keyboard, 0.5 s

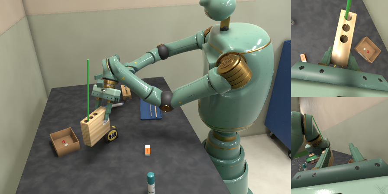R -220 489 1075, -49 -20 -85, -87 0 50, 56. L -203 566 871, -25 86 -44, -88 -1 47, 40. Base. Camera 752, -2 48 87, 100 3 0

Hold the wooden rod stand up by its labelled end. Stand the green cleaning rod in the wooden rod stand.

L> a4 f29 s21 q27 l1 x39
